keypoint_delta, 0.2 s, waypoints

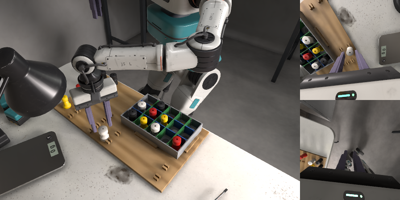R -265 459 1111, 0 100 0, 46 0 89, 24. L -168 584 503, 0 100 0, -88 0 -47, 42. Base. Camera 669, -1 68 73, 100 1 0

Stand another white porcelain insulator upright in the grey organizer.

R500500500 L500504500500500500500500500 B500500500
